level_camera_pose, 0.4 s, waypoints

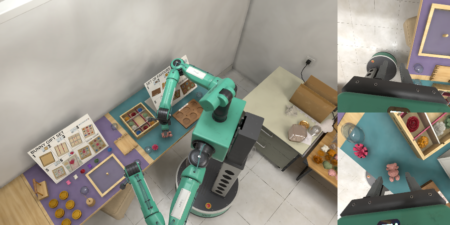R -65 1543 841, 0 100 0, -18 0 98, 66. L -215 1452 438, 1 100 -1, -62 1 78, 35. Base. Camera 1630, -2 84 54, 100 2 0
R484886460500600500482500598066 L446863360501600499438501578035 B500500500

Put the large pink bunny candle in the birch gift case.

R487903460501600500480500598066
